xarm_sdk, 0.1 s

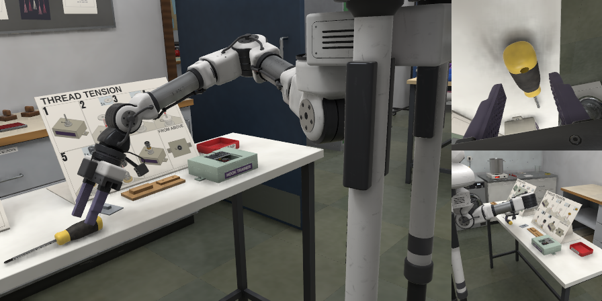R 676 278 894, 7 54 -84, -99 12 -1, 50. Camera -114 725 1259, 63 -73 -28, -77 -63 -7
arm.set_servo_cartesian([675.7, 278.4, 893.9, -179.5, 33.1, -96.7])
arm.set_gripper_position(388)

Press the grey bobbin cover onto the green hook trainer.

arm.set_servo_cartesian([678.3, 271.6, 906.3, -179.4, 23.7, -90.7])
